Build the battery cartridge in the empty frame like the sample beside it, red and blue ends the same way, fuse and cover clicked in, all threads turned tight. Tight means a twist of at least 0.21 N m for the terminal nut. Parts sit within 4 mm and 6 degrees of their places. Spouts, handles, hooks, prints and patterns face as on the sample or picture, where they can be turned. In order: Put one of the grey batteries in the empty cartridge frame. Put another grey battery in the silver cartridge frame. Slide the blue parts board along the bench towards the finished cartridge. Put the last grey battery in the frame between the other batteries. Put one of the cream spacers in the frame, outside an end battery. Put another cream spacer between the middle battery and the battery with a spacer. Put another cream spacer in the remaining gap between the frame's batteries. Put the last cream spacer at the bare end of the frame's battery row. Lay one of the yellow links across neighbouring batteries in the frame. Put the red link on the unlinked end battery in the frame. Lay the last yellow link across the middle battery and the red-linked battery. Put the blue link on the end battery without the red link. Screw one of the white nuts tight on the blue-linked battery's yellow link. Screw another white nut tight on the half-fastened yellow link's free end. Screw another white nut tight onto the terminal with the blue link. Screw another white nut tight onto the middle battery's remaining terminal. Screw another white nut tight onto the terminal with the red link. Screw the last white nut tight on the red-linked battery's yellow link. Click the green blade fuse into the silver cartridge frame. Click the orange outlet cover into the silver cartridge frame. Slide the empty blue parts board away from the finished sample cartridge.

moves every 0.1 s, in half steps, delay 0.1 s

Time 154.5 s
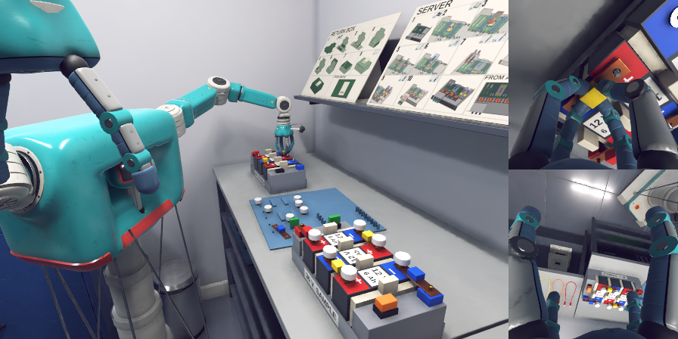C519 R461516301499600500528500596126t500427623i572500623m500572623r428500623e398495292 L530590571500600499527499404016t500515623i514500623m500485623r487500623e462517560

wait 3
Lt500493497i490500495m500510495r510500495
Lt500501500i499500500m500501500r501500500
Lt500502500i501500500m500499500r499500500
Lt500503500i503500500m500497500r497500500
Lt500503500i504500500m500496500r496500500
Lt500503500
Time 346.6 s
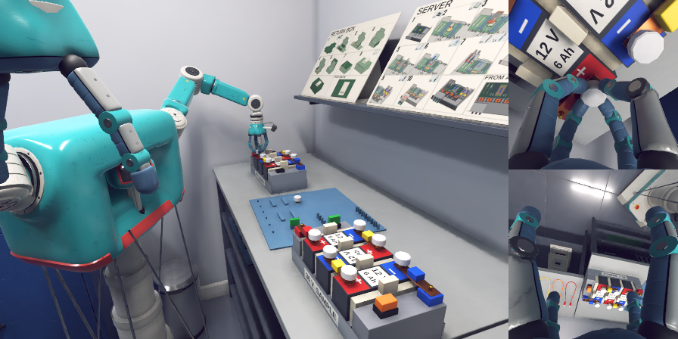C519 R461516302499600500528500596126t500427623i572500623m500572623r428500623e398496292 L500586572500600500514500401020t500517623i517500623m500484623r483500623e434505564

L503498497500604500500
L503498497500604500500
L500498497500604500500e497510505
L500498497498604501500t500484491i479501488m499523486r523501487
L500498497498596501500i479501488m499523486r523501487
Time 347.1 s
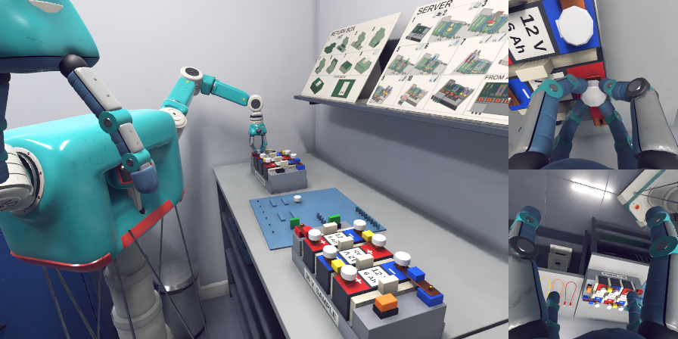C519 R461516302499600500528500596126t500427623i572500623m500572623r428500623e398496292 L500586572500600501428500431020t500517623i517500623m500484623r483500623e434506564

L500498497500560500500i479501488m499523486r523501487
L500498497500522500500i479501488m499523486r523501487
L500498497500504500500i479501488m499523486r523501487
Li479501488m499523486r523501487
Lt500488494i484501492m499518491r518501491
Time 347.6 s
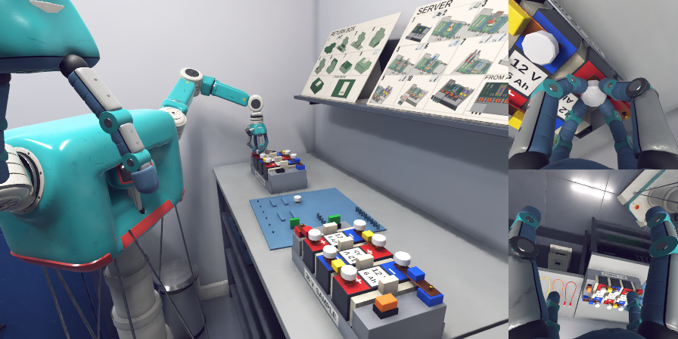C519 R461516302499600500528500596126t500427623i572500623m500572623r428500623e398496292 L500586571500600500405500470020t500517623i517500623m500484623r483500623e434507565

Lt500496498i494500497m500506497r506500497
Lt500501500i501500500m500499500r499500500
Lt500502500i502500500m500498500r498500500
L500498497500490500500t500503500i503500500m500497500r497500500
L500498500500450500500t500504500i504500500m500496500r497500500
L498500501499408498500
L498500501499386498500t500501500r498500499
L498500501500382500500m500498500
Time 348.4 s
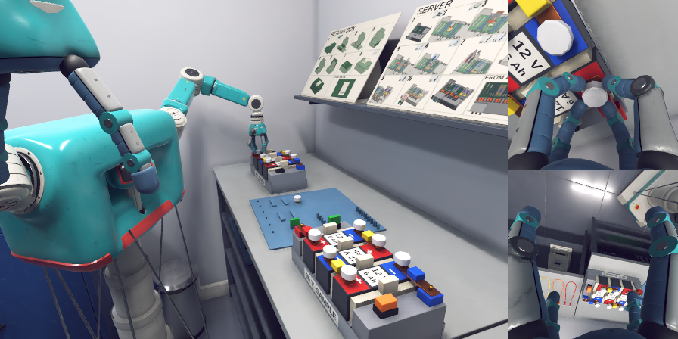C519 R461516301499600500528500596126t500427623i572500623m500572623r428500623e398496292 L500586571500600500421500439030t500522623i521500623m500479623r479500624e434506564

L500498500500382500500i501500500
L500498500500382500500t500501500r499500500
L498498501500380500500t500501500i501500500m500499500e500500500
L498500501502380499500
L498498501502382499500
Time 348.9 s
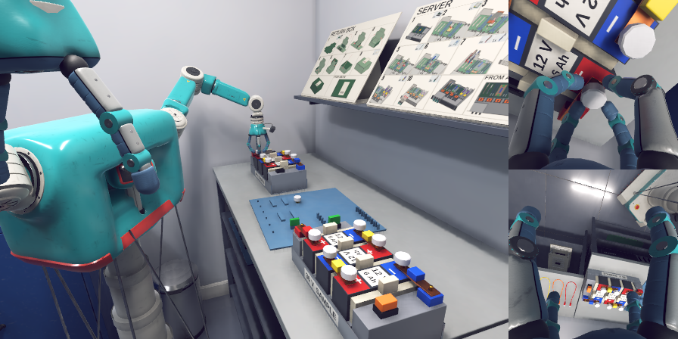C519 R461516301499600500528500596126t500427623i572500623m500572623r428500623e398496292 L500587571500600500517500401032t500523623i523500623m500478623r477500623e435505564

L497498500500382500500
L500498500500380500500
L498498501500380500500
L498498501499380498500
L497498500502380499500e500500500
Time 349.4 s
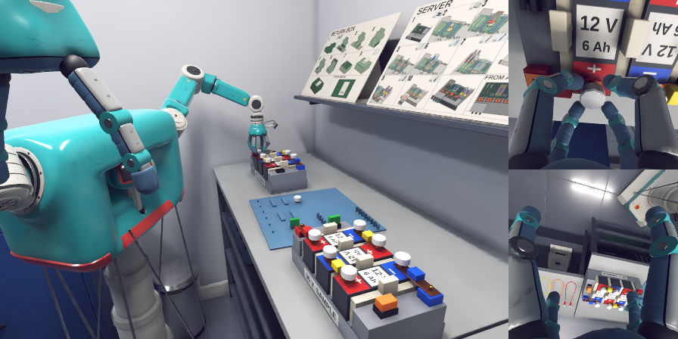C519 R461516301499600500528500596126t500427623i572500623m500572623r428500623e398496292 L500587571499600500595501470032t500523623i523500623m500477623r477500623e436504563

L496498501501380502500
L487500500500380503500
L479502496497378503500m500507498
L483496495500378500500m500508498
L497498500500378500500m500503499
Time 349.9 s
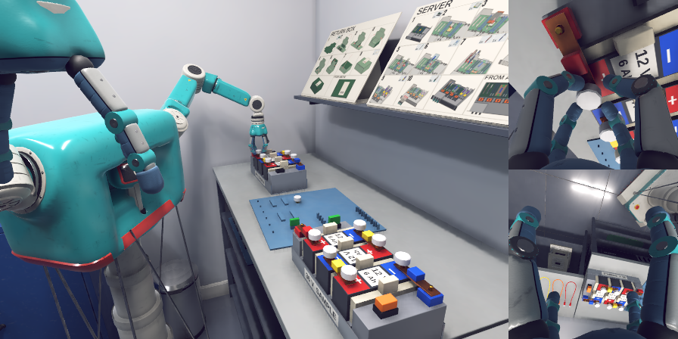C519 R461516301499600500528500596126t500427623i572500623m500572623r428500623e398496292 L500587571500600500571500570035t500523623i522500623m500475624r477500623e436503562

L504500502500380500500m500501500
L500498500500380500500
L496496501500380500500e502498499
L488502502498380501500
L479502499497378503500i494500499
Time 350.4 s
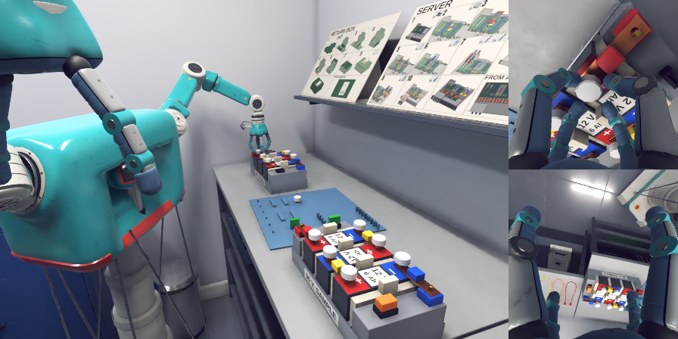C519 R462516301498600500528500596126t500427623i572500623m500572623r428500623e398496292 L503586572502600501471500596033t500524623i528500624m500477623r477500623e437501561

L472502492497376505500i488500497
L489494496500384500500i493500498
L501500502498426501500i498500499
hold
hold
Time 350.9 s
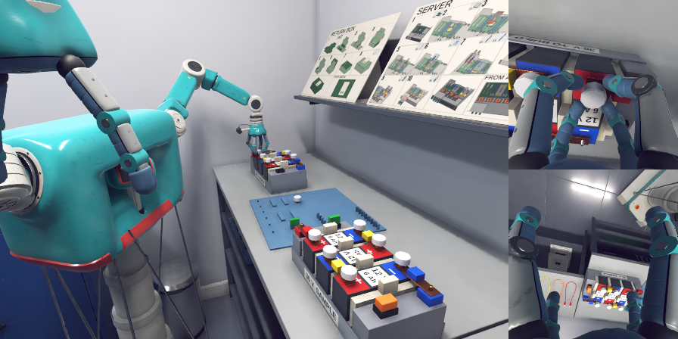C519 R461516302499600500528500596126t500427623i572500623m500572623r428500623e398496292 L500587571500600500405500531032t500523623i522500623m500477623r477500623e438499560

hold
Lt500496500i497500500m500504500r503500500
L500500500t500495500i496500500m500505500r504500500
Lt500495500m500505500r504500500
Li496500500m500505500r504500500
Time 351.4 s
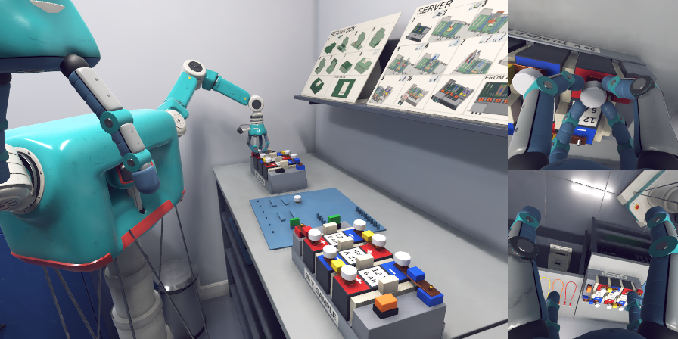C519 R461516302499600500528500596126t500427623i572500623m500572623r428500623e398496292 L500587571499600500404500529027t500520623i521500623m500479623r479500623e438500560

Lt500501500i496500501m500505500r504500501
Li496500500m500501499r505500500
Lt500493497i493500496m500509495r508500496
Lt500482491i478500487m500523486r522500486
Lt500474484i467500475m500534475r533500475
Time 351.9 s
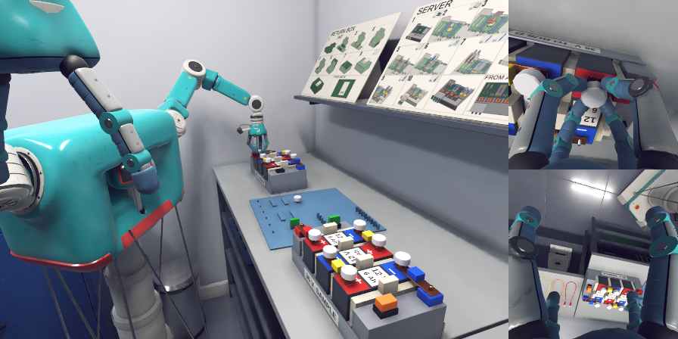C519 R461516301499600500528500596126t500427623i572500623m500572623r428500623e398496292 L500587571500600500404500529024t500520623i518500624m500482623r482500624e438500560

Lt500473483i466500473m500536472r535500473
L500496500500506500500t500474483i466500474m500535473r534500474
L500496500500544500500i467500475
L500496500500586500500
L500496500499606498500e492510506
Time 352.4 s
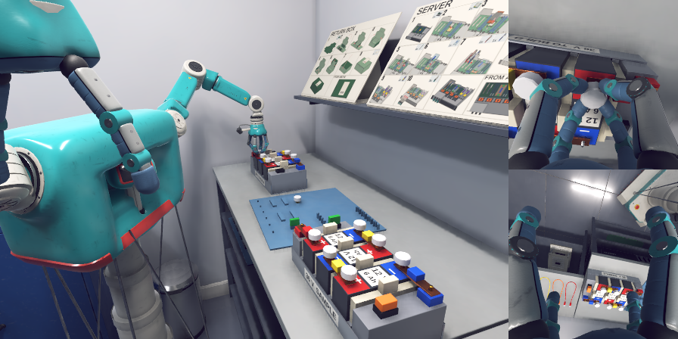C519 R461516301499600500528500596126t500427623i572500623m500572623r428500623e398496292 L500587571499600500409499541019t500517622i517500622m500484622r483500622e438500560

L500496500500608500500
L500496500500610500500
L500496500500610500500
L500496500500610500500
L500496500500610500500
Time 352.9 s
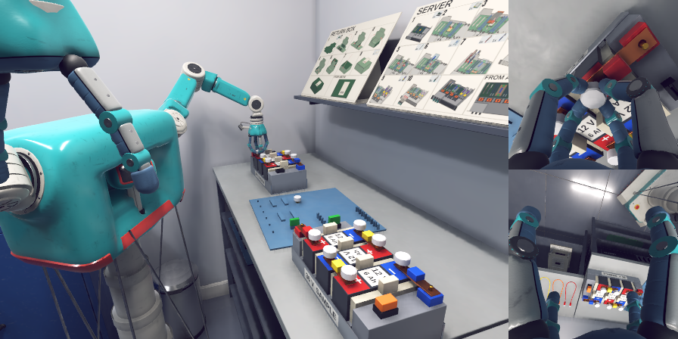C519 R461516301499600500528500596126t500427623i572500623m500572623r428500623e398496292 L500587571499600500484500599019t500517622i517500622m500484622r484500622e437502562

L501496502500610500500
L501496502500610500500
L501496502499610498500e495508507
L501496502499610498500
L503496500500610500500
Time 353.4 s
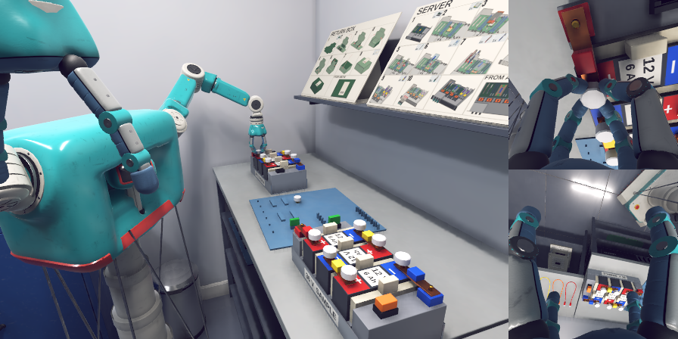C519 R461516301499600500528500596126t500427623i572500623m500572623r428500623e398496292 L500587571500600500575500566019t500517622i517500622m500484622r484500622e436503562

L503494500500610500500
L503494500500610500500
L503494500500610500500
L503494500500610500500i467499475m500535472r533499475
L502494499499610498500e494508505
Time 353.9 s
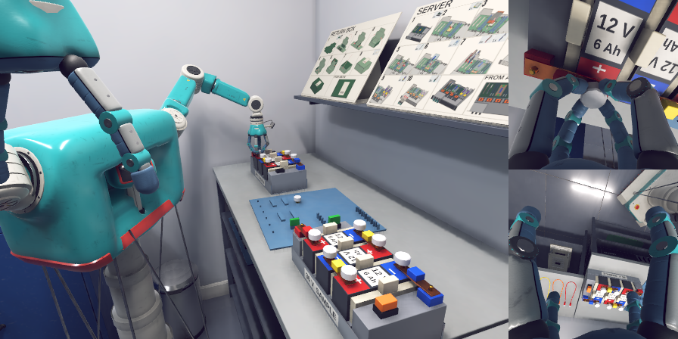C519 R461516302499600500528500596126t500427623i572500623m500572623r428500623e398496292 L500587571499600500596501472019t500517622i517500622m500484622r483500622e435504563

L502494499499610498500
L502494499500610500500
L502494499500610500500
L502494499500610500500i467499475r533499475
L502494499500610500500i467499475r533499475
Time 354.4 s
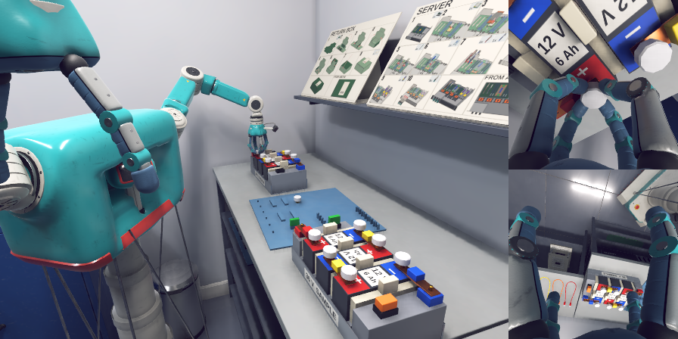C519 R461516302499600500528500596126t500427623i572500623m500572623r428500623e398496292 L500587572499600500527500404019t500517622i516500622m500484622r483500622e435505564

L502494499500610500500i467499475r533499475
L502494499500610500500i467499475r533499475
L502494499500610500500i467499476r533499475e495508504
L502494499500610500500i467498476r533498475
L502494499500602500500i467498476r533498475
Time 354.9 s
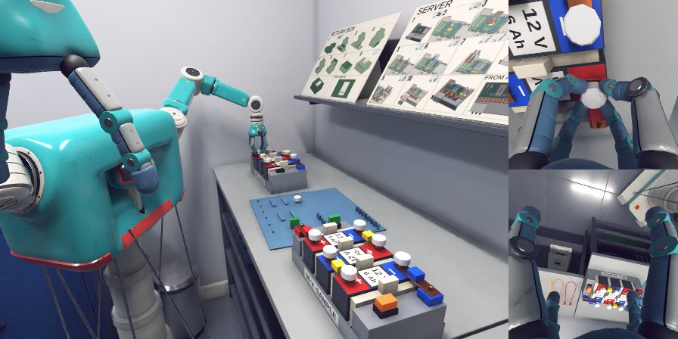C519 R461516302499600500528500596126t500427623i572500623m500572623r428500623e398496292 L500587572500600500433500425019t500517622i516500622m500484622r483500622e434506564

L502494499500564500500i467498475r533498475
L502494499500524500500i467498475r533498475
Li467498475r533498475
Li467498475r533498475
Lt500480488i474498483m500528481r526498483
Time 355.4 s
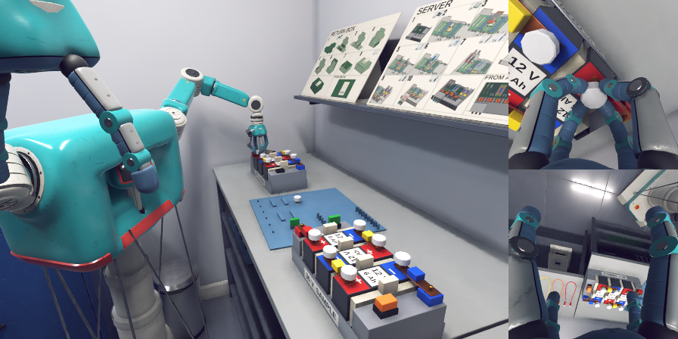C519 R461516302499600500528500596126t500427623i572500623m500572623r428500623e398496292 L500587571499600500406500466020t500517622i517500622m500484622r483500622e434507565

Lt500493497i490499496m500511495r510499496
Lt500501500i501500500m500499500r499500500
Lt500502500i502500500m500498500r498500500
L500494500499490498500t500503500i503500500m500497500r497500500
L500496500499452498500r498500499
L497498500500410500500t500501499i502500500m500498500
L497500500500388500500
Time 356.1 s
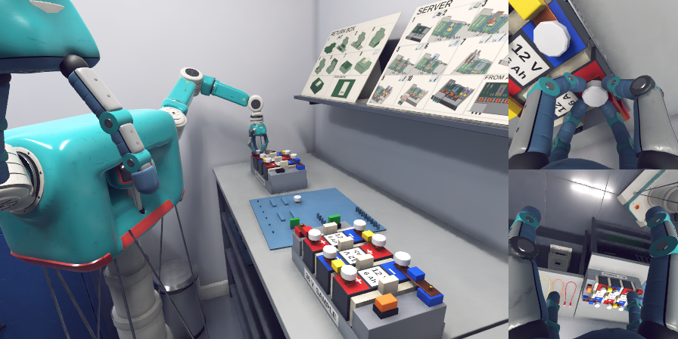C519 R461516301499600500528500596126t500427623i572500623m500572623r428500623e398496292 L500587571500600500417500445027t500521623i520500623m500481623r479500623e434506564

L497498500500382500500
L500498500500382500500i501500500m500498500r499500500
L498498501500382500500t500501500i502500500m500497500e500502500
L498498501500382500500t500501501r498500501
L497498500500382500500
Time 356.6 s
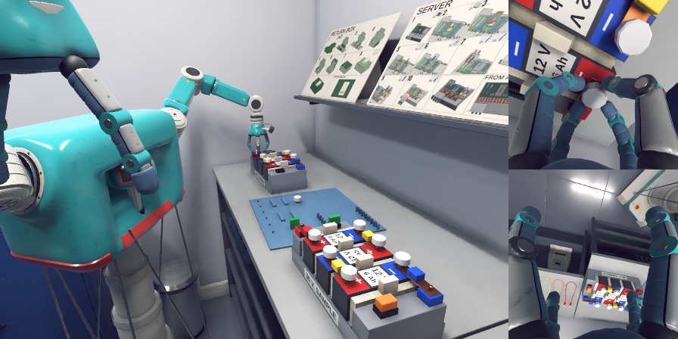C519 R461516301499600500528500596126t500427623i572500623m500572623r428500623e398496292 L500587571500600500509500400030t500522622i521500622m500479623r478500622e435505564

L499498498500382500500t500501501i501500501
L500498500500382500500
L500498500502380499500
L498498501502380499500
L498498501499382498500
